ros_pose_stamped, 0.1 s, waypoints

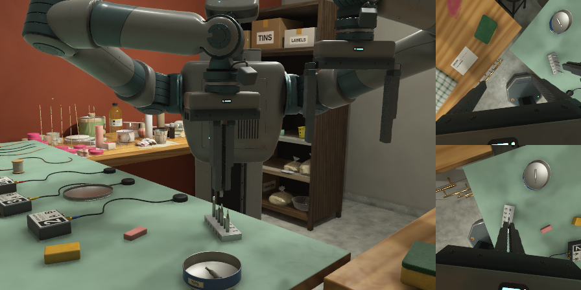R 558 -53 990, 0 0 -100, 29 -96 0, 6. L 561 175 1079, 0 0 -100, 0 -100 0, 128. Camera 1249 -84 1184, -98 3 -17, 3 100 1
right_pose: {position: {x: 0.5578, y: -0.0533, z: 0.9901}, orientation: {x: 0.989, y: 0.145, z: 0.001, w: 0.001}}
right_gripper: {position: 0.0058}
left_pose: {position: {x: 0.5612, y: 0.1745, z: 1.0787}, orientation: {x: 1.000, y: 0.000, z: -0.001, w: 0.000}}
left_gripper: {position: 0.1280}

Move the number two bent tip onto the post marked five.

right_pose: {position: {x: 0.5375, y: -0.0624, z: 0.9801}, orientation: {x: 0.989, y: 0.146, z: -0.002, w: 0.001}}
right_gripper: {position: 0.0000}
left_pose: {position: {x: 0.5609, y: 0.1749, z: 1.0786}, orientation: {x: 1.000, y: 0.000, z: -0.001, w: 0.000}}
